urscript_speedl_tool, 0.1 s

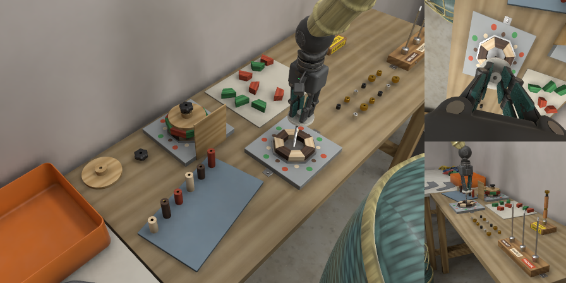R 222 717 814, 1 100 1, -72 0 69, 20. Camera 865, -2 71 70, 100 2 0

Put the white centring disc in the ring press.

speedl(in_tool([0.023, -0.005, 0.036, 0.00, 0.00, 0.00]), a=5)
rq_move(230)
